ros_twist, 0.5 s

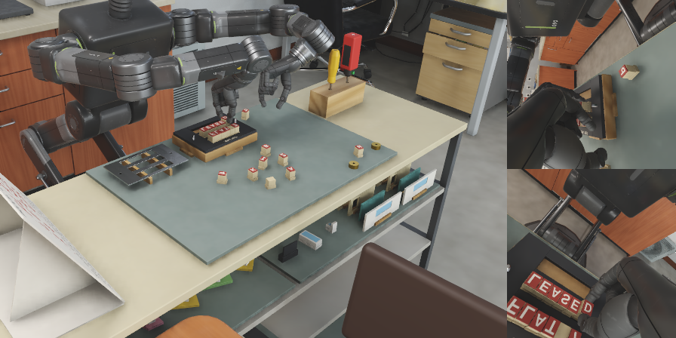R 438 89 74, 8 0 -100, -100 1 -8, 6, tips 15 31 124, 16 60 126, 7 45 62, -10 43 56, -22 41 51. L 497 210 100, 32 -46 -83, 81 58 -1, 14, tips 16 -26 124, 15 -68 125, 7 -43 74, -10 -40 66, -21 -39 60. Base. Camera 1498 -897 793, -59 62 -52, 70 71 4

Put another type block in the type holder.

right_twist: {linear: {x: 0.005, y: 0.000, z: -0.006}, angular: {x: 0.00, y: 0.13, z: 0.00}}
right_gripper: {position: 0.000}
right_thumb: {thumb_x: 0.000, thumb_y: 0.000, thumb_z: 0.000}
right_index: {index_x: 0.000, index_y: 0.000, index_z: 0.000}
right_middle: {middle_x: 0.000, middle_y: 0.000, middle_z: 0.000}
right_ring: {ring_x: 0.000, ring_y: 0.000, ring_z: 0.000}
right_little: {little_x: 0.000, little_y: 0.000, little_z: 0.000}
left_twist: {linear: {x: 0.000, y: -0.001, z: 0.001}, angular: {x: 0.00, y: 0.00, z: 0.00}}
left_gripper: {position: 0.015}
left_thumb: {thumb_x: 0.000, thumb_y: 0.000, thumb_z: 0.000}
left_index: {index_x: 0.000, index_y: 0.000, index_z: 0.000}
left_middle: {middle_x: 0.000, middle_y: 0.000, middle_z: 0.000}
left_ring: {ring_x: 0.000, ring_y: 0.000, ring_z: 0.000}
left_little: {little_x: 0.000, little_y: 0.000, little_z: 0.000}
cmd_vel: {linear: {x: 0.000, y: 0.000}, angular: {z: 0.000}}
